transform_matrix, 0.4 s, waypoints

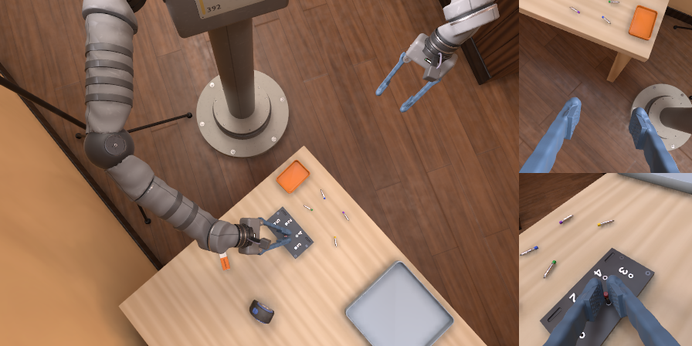R 702 -47 44, 28 73 -62, 94 -35 0, 5. L 441 328 246, 24 -34 -91, -82 -57 0, 60. Camera 637 -111 1053, -14 5 -99, 32 95 0
right matrix: 0.217 0.935 0.280 0.702 0.580 -0.354 0.733 -0.047 0.785 0.004 -0.619 0.044; gripper: 0.005
left matrix: 0.522 -0.819 0.240 0.441 -0.743 -0.574 -0.344 0.328 0.420 0.002 -0.908 0.246; gripper: 0.060

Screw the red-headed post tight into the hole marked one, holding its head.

right matrix: 0.508 0.567 0.648 0.702 0.347 -0.824 0.449 -0.046 0.788 -0.003 -0.615 0.043; gripper: 0.000
left matrix: 0.523 -0.818 0.240 0.442 -0.742 -0.575 -0.344 0.328 0.419 0.002 -0.908 0.246
